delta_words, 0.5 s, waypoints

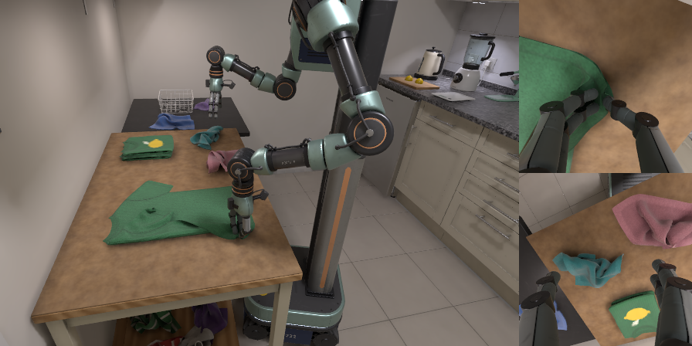R -170 452 1335, 0 100 0, -9 0 -100, 126, tips 0 -75 146, 12 74 147, -12 74 147. L -23 613 700, 0 100 1, 45 1 -90, 5, tips 0 5 146, 12 -19 147, -12 -17 147. Base. Camera 632, 3 50 87, 100 -5 0

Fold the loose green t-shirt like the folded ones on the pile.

R right 0 L right 1 down 3 near 2 tipaway 0 close 5t500475484i500522491m500523490 B500500500
